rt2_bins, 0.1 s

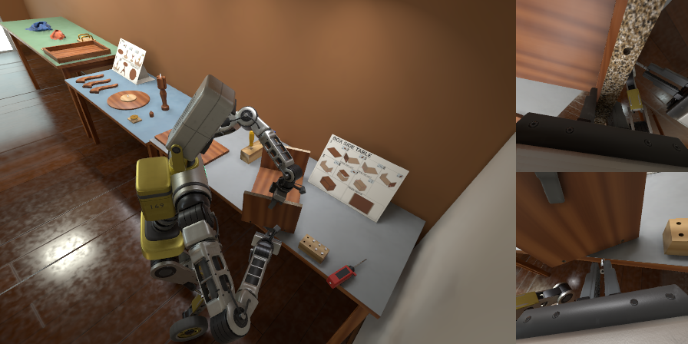R 359 -145 812, 46 69 -56, 80 -59 -6, 9. L 391 -44 897, -24 14 -96, -51 -86 0, 18. Base. Camera 17 -752 1780, 28 69 -66, 95 -30 9

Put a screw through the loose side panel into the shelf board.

0 118 134 122 139 118 131 237 128 128 128 128 128 128 255 128 128 128
